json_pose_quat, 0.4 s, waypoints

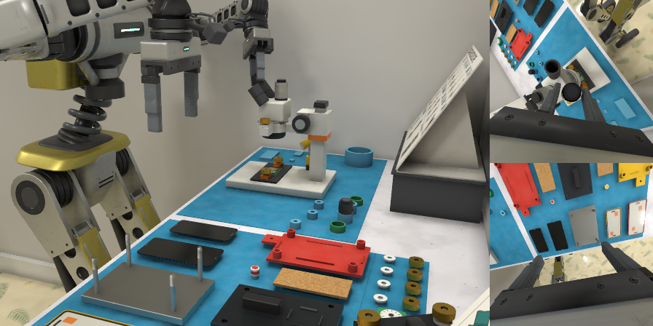R 380 -300 1037, 0 0 -100, 0 -100 0, 110. L 311 297 1017, 20 -40 -90, -56 71 -44, 41. Base. Camera 774 -1022 1211, -34 89 -30, 93 36 1
{"right": {"position": [0.380, -0.300, 1.037], "rotation": [0.000, -1.000, 0.000, 0.000], "gripper": 0.110}, "left": {"position": [0.311, 0.297, 1.017], "rotation": [0.032, -0.309, 0.923, -0.227], "gripper": 0.041}, "base": [0.000, 0.000, 0.000]}

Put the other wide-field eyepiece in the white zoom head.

{"left": {"position": [0.307, 0.304, 1.033], "rotation": [0.030, -0.306, 0.923, -0.231]}}
